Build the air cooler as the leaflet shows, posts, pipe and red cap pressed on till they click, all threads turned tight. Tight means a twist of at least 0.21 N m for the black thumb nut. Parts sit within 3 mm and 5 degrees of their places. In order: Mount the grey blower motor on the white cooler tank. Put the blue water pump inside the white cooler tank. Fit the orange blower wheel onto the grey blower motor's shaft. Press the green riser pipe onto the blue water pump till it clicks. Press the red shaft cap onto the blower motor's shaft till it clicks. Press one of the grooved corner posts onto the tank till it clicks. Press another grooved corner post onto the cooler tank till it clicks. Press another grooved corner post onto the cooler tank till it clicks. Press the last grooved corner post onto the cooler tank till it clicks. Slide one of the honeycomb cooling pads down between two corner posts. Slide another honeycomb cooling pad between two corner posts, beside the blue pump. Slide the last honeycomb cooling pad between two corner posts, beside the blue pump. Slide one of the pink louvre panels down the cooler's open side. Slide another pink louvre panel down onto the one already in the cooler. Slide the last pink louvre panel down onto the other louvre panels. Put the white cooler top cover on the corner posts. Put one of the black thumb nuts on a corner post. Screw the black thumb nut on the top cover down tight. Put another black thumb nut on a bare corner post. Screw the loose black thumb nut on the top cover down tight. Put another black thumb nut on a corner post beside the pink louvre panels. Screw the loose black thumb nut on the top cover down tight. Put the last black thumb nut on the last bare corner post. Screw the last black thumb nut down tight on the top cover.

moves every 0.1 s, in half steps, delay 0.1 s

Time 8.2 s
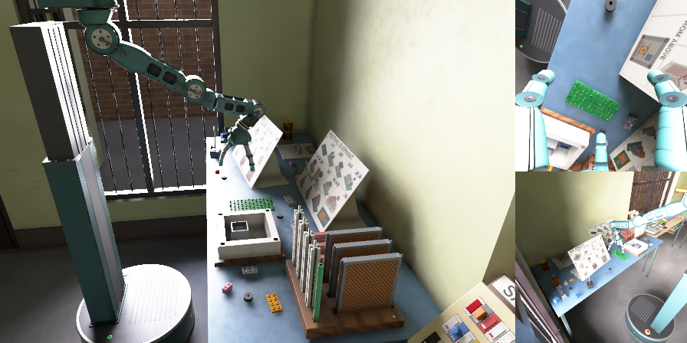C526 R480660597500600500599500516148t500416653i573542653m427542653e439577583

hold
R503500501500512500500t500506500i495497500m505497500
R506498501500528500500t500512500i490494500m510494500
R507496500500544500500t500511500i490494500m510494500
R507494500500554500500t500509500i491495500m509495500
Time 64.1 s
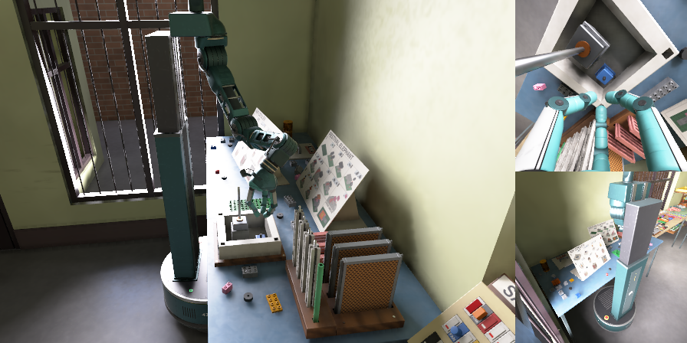C526 R503662504496599487594508534016t500483653i514508652m486508652e487611573

R500456500e500456500
R500458500e500456500
R500458500e500456500
R500464500e500458500
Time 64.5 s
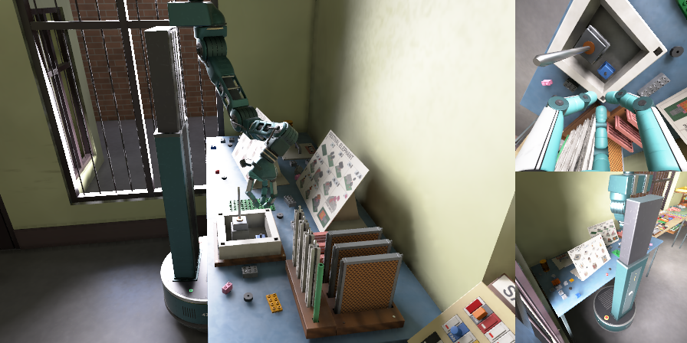C526 R503653504496599487594508533016t500483653i514508652m486508652e487602573

R500478500e500466500
hold
hold
hold
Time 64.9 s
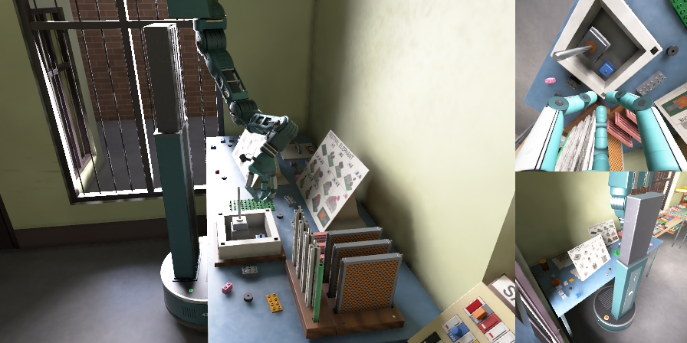C526 R503650504496599487594508533016t500483653i514508652m486508652e487597573

R500498500
hold
R498482501t500494500i505503501m495503501
R500450500t500489500i510506501m490506501
R500422500498502501500t500484499i514508500m486508500
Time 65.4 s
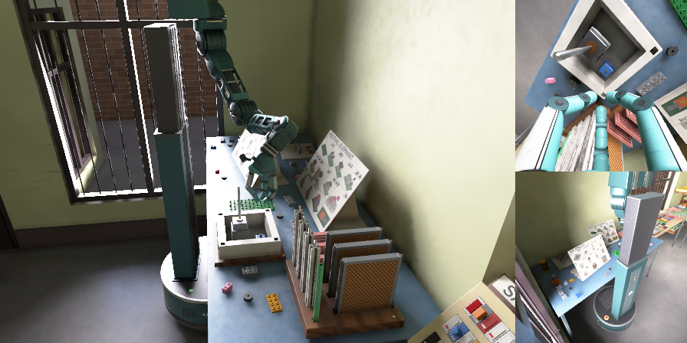C526 R503648504496599487594508534022t500480653i517510652m484509653e487597573

R500406500t500483500i515509500m484509500
R501410502t500483500i516509500m484509500
R500424500t500487500i512507500m488507500
R500448500t500493500
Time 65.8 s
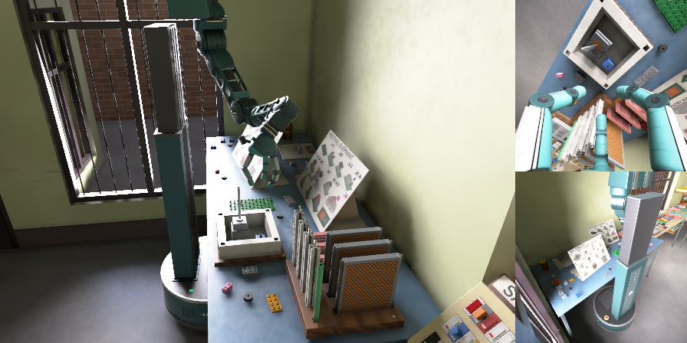C526 R503630504496599486594509533063t500459653i534520653m466520653e489594571

R500476500
hold
hold
hold
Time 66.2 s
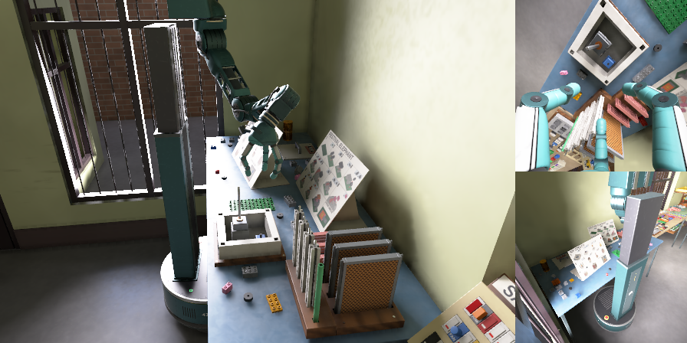C526 R503625504496599486594509533073t500455653i539523653m461522653e489592570

B497500501
B487500503
B473500507
B459500511
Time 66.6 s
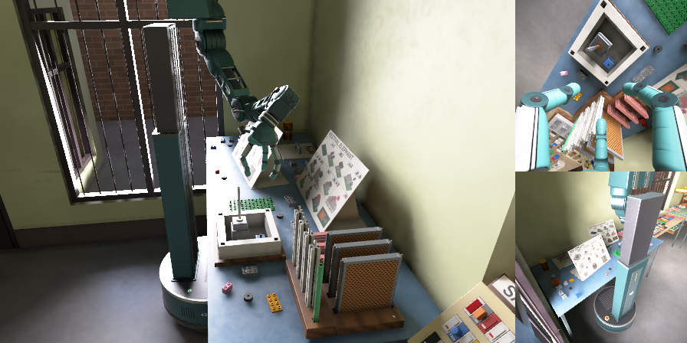C526 R501626504495599486594509534074t500455653i539523653m461522653e485592570

B448499514
B440499516
B437499516
B437499516
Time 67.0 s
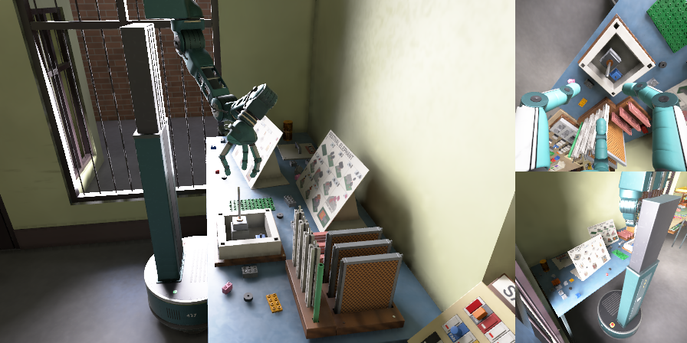C526 R481625506496599486592509538074t500455653i539523653m461522653e464592571

B440499516
B446499514
B456500511
B469500508
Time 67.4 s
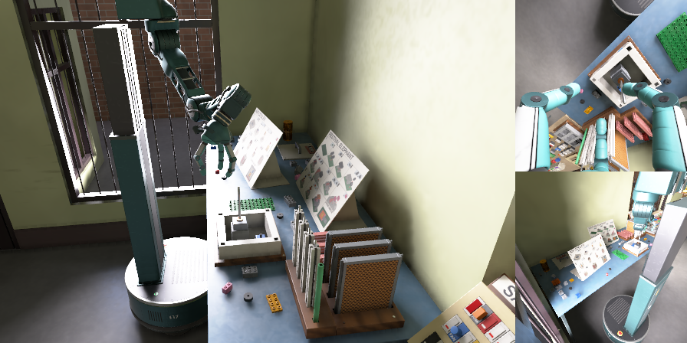C526 R463625506497599486591508541074t500455653i539523653m461522653e444593571

B484500505
B496500507
B501500516
B501500531
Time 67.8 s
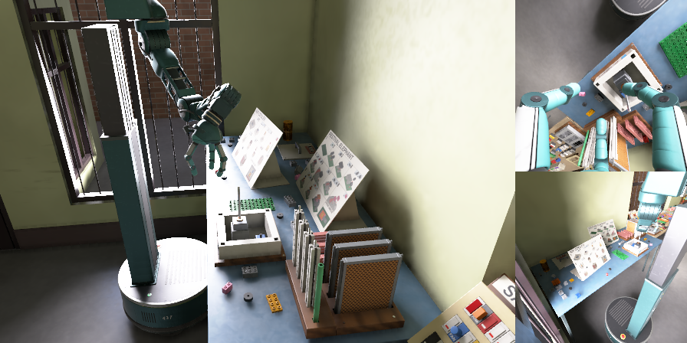C526 R462625508497599486590509543074t500455653i539523653m461522653e441593572

B501500547
R495496503 B501500559
B500500568
R502500503500498500500 B500500573
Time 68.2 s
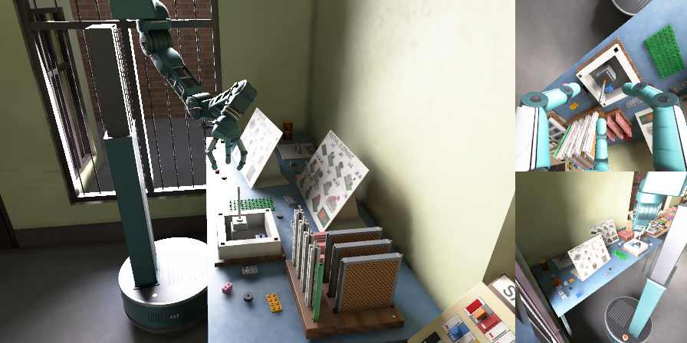C526 R479625523500599486582509557074t500455653i539523653m461522653e448593582

B500500576
B501500576
B501500571
B501500563
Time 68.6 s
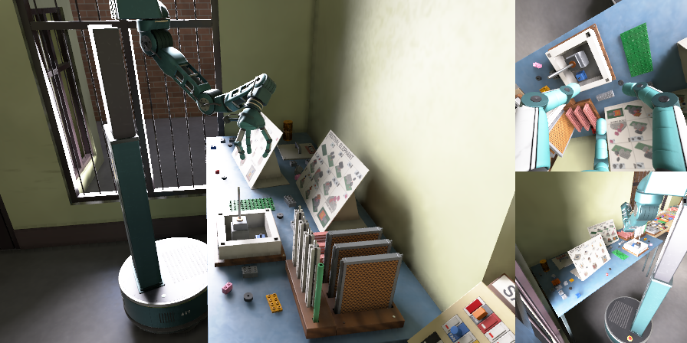C526 R499625547503599486567509574074t500455653i539523653m461522653e455593598

B500500552
B500500539
B500500524
R499500496 B502500509
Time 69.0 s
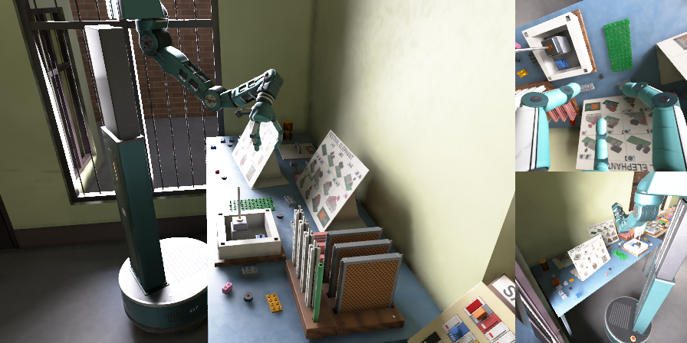C526 R507625562504599486558509581074t500455653i539523653m461522653e457593608

R499500496500502500500 B510500500
B523500498
B538500499
B550500500
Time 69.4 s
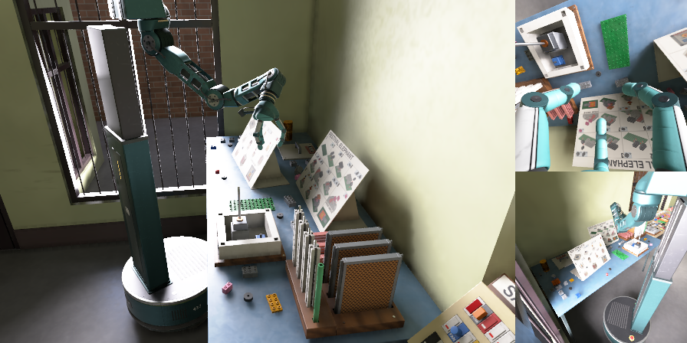C526 R512625566505599487558508581074t500455653i539523653m461522653e464592612

B559500501
B563500501
B562500501
B558500500
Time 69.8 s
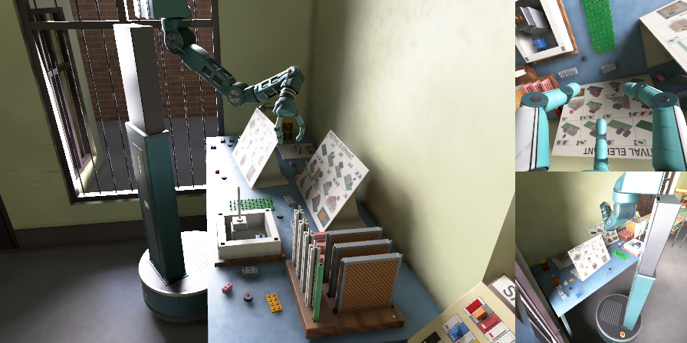C526 R534625583504599486558509581074t500455653i539523653m461522653e484592628

B549500500
B538500500
B524500500
R493498497502500499500
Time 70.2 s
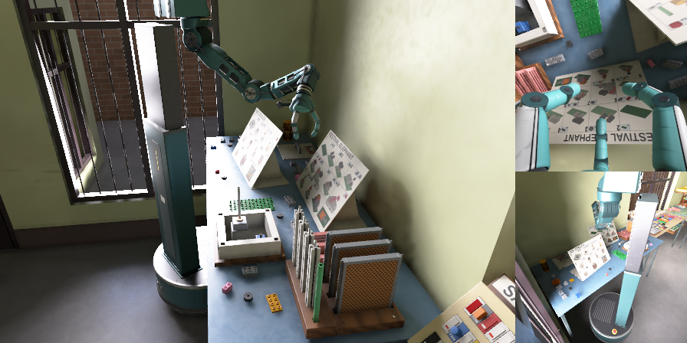C526 R547625593504599486558509581074t500455653i539523653m461522653e497592638

hold
hold
R495498496
hold
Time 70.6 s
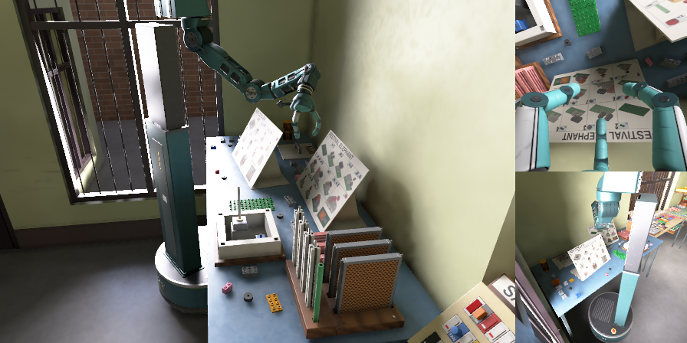C526 R546625592505599487558508581074t500455653i539523653m461522653e497592638

hold
R518502534501484502500
R528502565501466502500
R536502591501452502500
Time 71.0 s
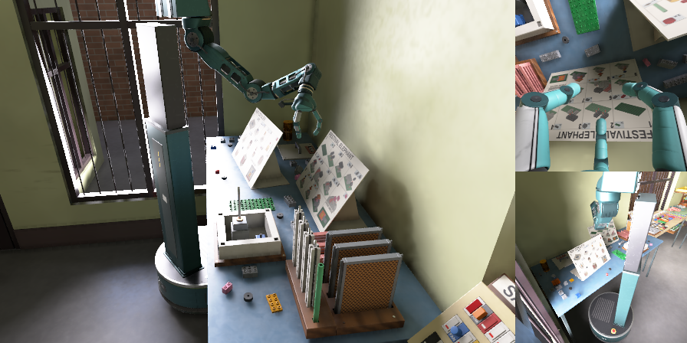C526 R550625599505599488549508587074t500455653i539523653m461522653e497594642

R539504603501448502500
R542506611499446503500
R540506612501446504500
R536506613502446503500
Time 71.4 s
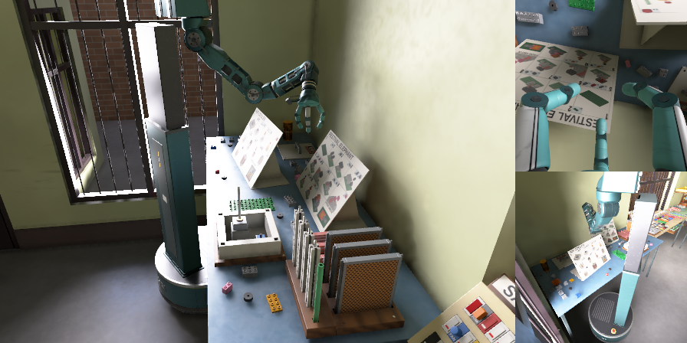C526 R558626621507599490512509599074t500455653i539523653m461522653e497598654

R532504611502446503500
R528504611501448502500
R526504612501448502500
R523504614501450502500
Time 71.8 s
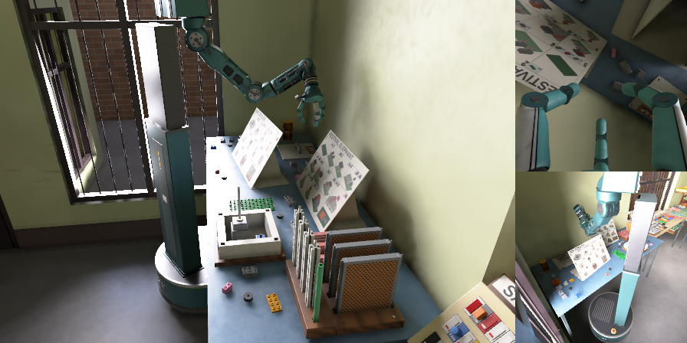C526 R564627644508599494475508596074t500455653i539523653m461523653e496600665

R519504617502450503500
R515506614502450503500
R511506615501450502500
R506506615501452502500
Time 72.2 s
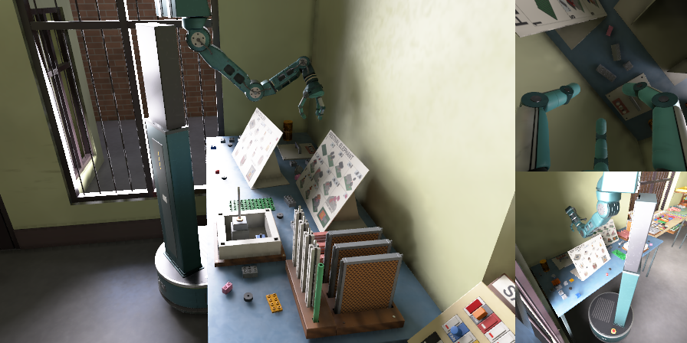C526 R568628668507600497442507581074t500455653i539523653m461523653e494600675

R503504618501452502500
R500504617501452502500
R498504616499452503500
R494504614499454503500
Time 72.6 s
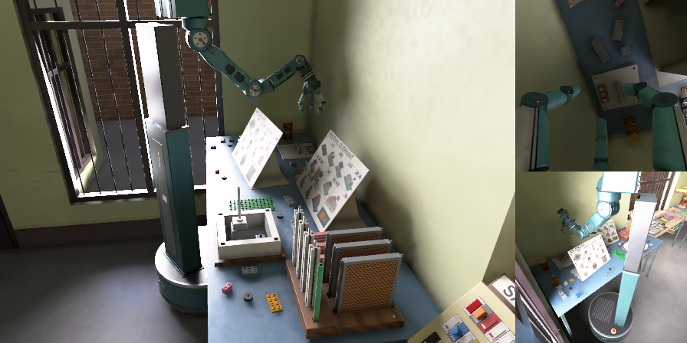C526 R568629693506600499417506556074t500455653i539523653m461523653e493600684

R489504615501454502500
R485504615501456502500
R480504616501456502500
R477506614499456503500
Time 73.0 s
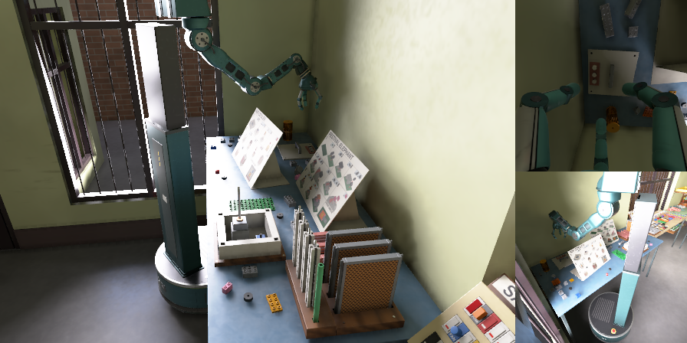C526 R565630717504600500404504527074t500455653i539523653m461523653e491597693

R474506613499456503500
R469504614501456502500
R465504611501456502500
R463504611499458503500
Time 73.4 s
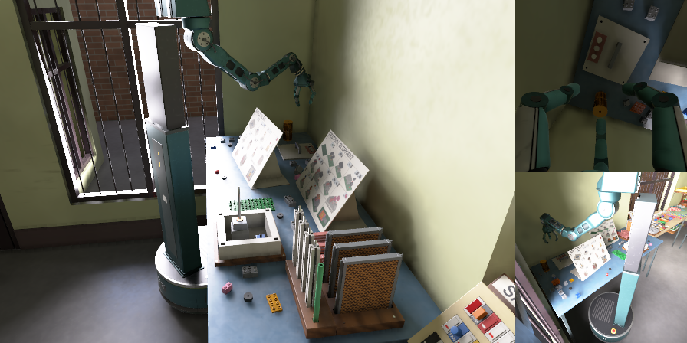C526 R559632740503600500400503495074t500455653i539523653m461523653e489594703

R459504608499458503500
R457502605501460502500
R457506595501464502500
R468516571501472502500
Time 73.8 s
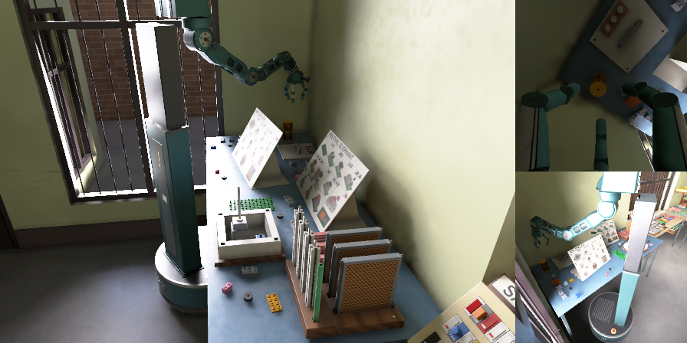C526 R550633762501600500406501467074t500455653i539523653m461523653e486589712

R479528545500482500500
R490522518500492500500
hold
hold
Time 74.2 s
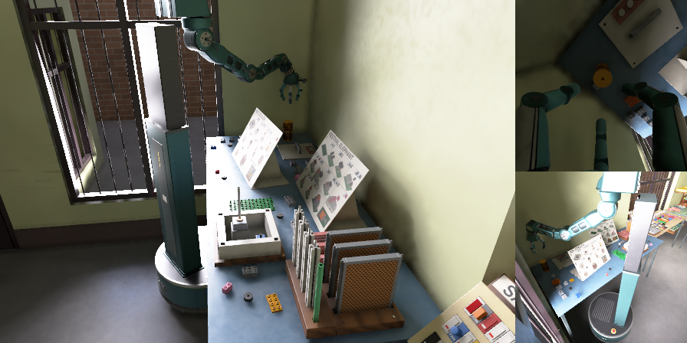C526 R547636768500600499409500459074t500455653i539523653m461523653e485587715

hold
R500502500
R500510500e500510500
R500522500e500524500
